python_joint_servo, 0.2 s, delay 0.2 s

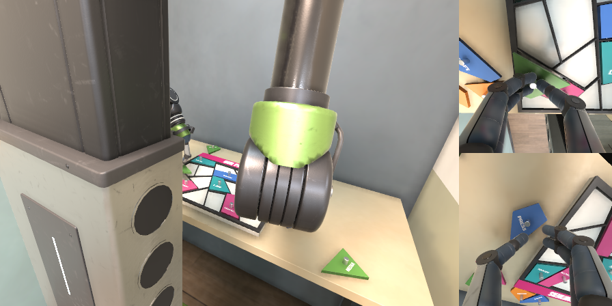R joints -14 -25 116 -37 -77 -106, 335 -221 873, 0 2 -100, -56 83 2, 22, tips 0 -20 145, 12 19 146, -12 19 146. L joints 12 -17 110 39 -104 80, 332 207 874, -2 0 -100, -8 -100 0, 1, tips 0 9 146, 12 -7 146, -12 -10 147. Torso joints 744. Base. Camera -284 -296 1267, 83 40 -40, 46 -88 8
right.servo_j([-0.245, -0.432, 2.017, -0.646, -1.350, -1.850])
right.gripper.move(0.022)
right.move_thumb(0.000, -0.020, 0.145)
right.move_index(0.012, 0.019, 0.146)
right.move_middle(-0.012, 0.019, 0.146)
left.servo_j([0.216, -0.302, 1.926, 0.685, -1.816, 1.389])
left.gripper.move(0.001)
left.move_thumb(0.000, 0.009, 0.146)
left.move_index(0.012, -0.007, 0.146)
left.move_middle(-0.012, -0.010, 0.147)
torso.move(0.744)
base.move(0.000, 0.000, 0.000)

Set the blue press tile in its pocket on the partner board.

right.servo_j([-0.199, -0.392, 1.931, -0.690, -1.394, -1.731])
right.move_middle(-0.012, 0.020, 0.147)
left.servo_j([0.215, -0.300, 1.898, 0.680, -1.813, 1.364])
left.gripper.move(0.000)
left.move_thumb(0.000, 0.007, 0.145)
left.move_index(0.012, -0.005, 0.146)
left.move_middle(-0.012, -0.006, 0.146)
